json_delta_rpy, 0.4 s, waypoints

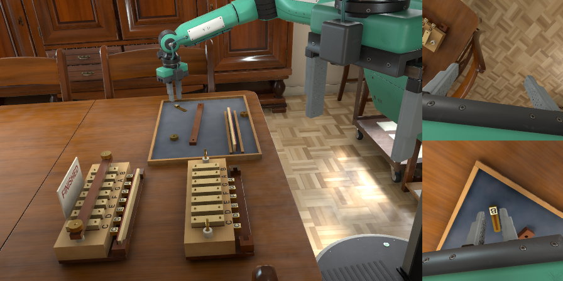R 630 -595 51, 0 0 -100, -85 -53 0, 24. L 483 398 388, 0 0 -100, -33 94 0, 110. Base. Camera 685 733 576, -12 -87 -48, -98 17 -6

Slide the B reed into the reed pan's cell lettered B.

{"right": {"position": {"x": 0.1, "y": -0.4, "z": -29.5}}, "left": {"position": {"x": 0.2, "y": 0.1, "z": -0.1}}, "base": {"forward": 0.1, "left": -0.1, "turn_left": 0.0}}
